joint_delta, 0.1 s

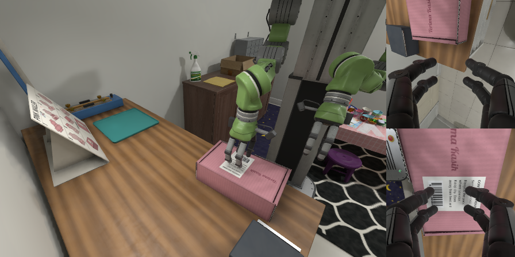R joints -12 13 66 19 38 -116 49, 614 -92 887, 2 0 -100, 100 2 2, 50, tips 19 -34 147, 18 32 146, -18 32 146, -18 -32 146. L joints -20 -50 91 69 20 -98 50, 511 96 940, 47 1 -88, -88 -2 -47, 47, tips 18 32 146, 18 -31 147, -18 -32 147, -18 31 147. Torso joints 723. Base. Camera 1057 73 1287, -65 -54 -54, -63 77 -1

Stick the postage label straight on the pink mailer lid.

R500489509503501497502491t500505501i500496501m500496500r500505500 L585502523494558461433515t500509500i500490500m500491500r500510500 B500500500
